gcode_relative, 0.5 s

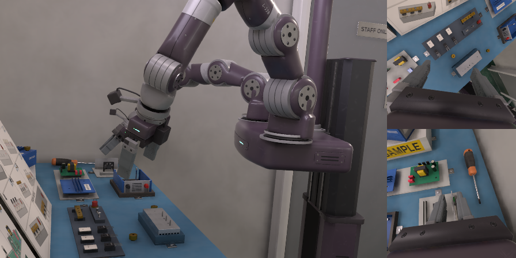R 612 -489 82, 66 22 -72, 31 -95 0, 26. L 420 299 216, 21 -38 -90, -47 -85 25, 94. Base. Camera 352 1258 431, -5 -99 -14, -100 4 7

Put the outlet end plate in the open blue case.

T1 G91 G1 X-5.2 Y-1.9 Z-16.8
